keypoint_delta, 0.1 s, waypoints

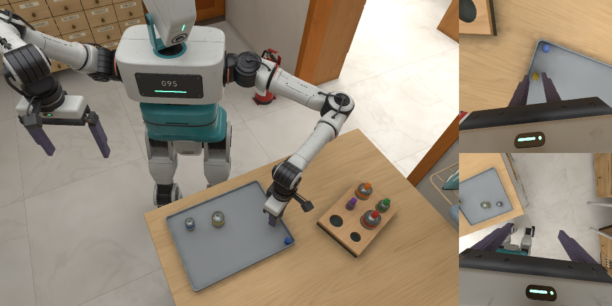R -367 641 493, 0 100 0, -100 0 4, 128. L 166 994 487, 0 100 0, -60 0 -80, 34. Base. Camera 1871, 1 80 61, 100 -1 0

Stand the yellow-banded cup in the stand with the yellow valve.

R500500500 L500507500499500500499500500 B500500500
